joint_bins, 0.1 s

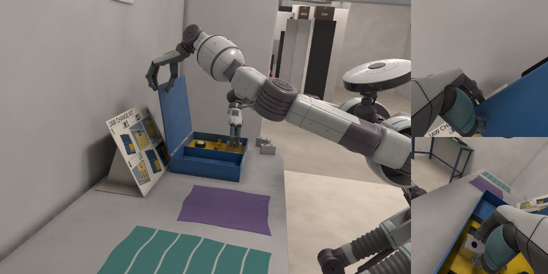R joints 110 82 -70 107 123 -75 -59, 608 -407 73, -1 4 -100, 16 99 3, 26, tips 21 34 153, 34 80 155, 9 80 155. L joints 142 1 -75 50 66 -79 39, 962 -166 357, 9 -2 -100, -98 18 -9, 28, tips 21 -34 153, 34 -82 154, 9 -83 155. Torso joints 294. Base. Camera 795 1386 598, -2 -96 -27, -100 0 8

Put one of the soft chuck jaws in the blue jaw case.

138 128 115 128 129 130 127 23 128 128 128 128 128 128 128 128 128 128 128 128 128 128 128 128 60 128 128 128 128 128 128 128 128 128 127 128 128 128
